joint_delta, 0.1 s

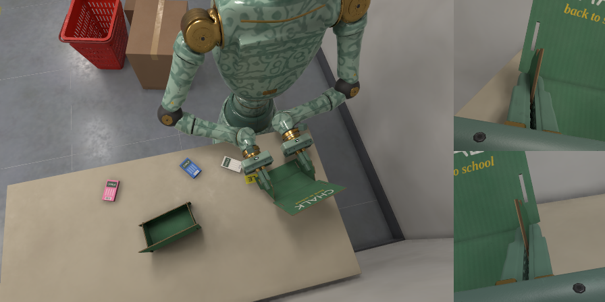R joints 28 35 -70 106 -45 -65 -62, 507 -114 90, 98 18 -1, 18 -98 -1, 2. L joints 36 16 -84 98 -21 -111 -50, 477 54 89, 99 17 -3, 17 -99 1, 2. Torso joints 347. Base. Camera 668 -327 1010, -34 10 -94, 25 97 1

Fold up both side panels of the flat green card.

R528502516537681500382499 L507505540538599517436498 B500500500
